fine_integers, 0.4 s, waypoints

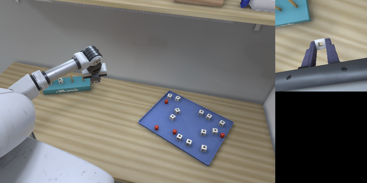R 815 210 149, 33 23 -92, 57 -82 0, 21. Base. Camera 91 -289 867, 69 26 -68, 36 -93 2
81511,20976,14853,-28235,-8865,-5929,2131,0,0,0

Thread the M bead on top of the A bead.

82206,36218,16826,-28423,-8272,-6039,0,0,-1,0
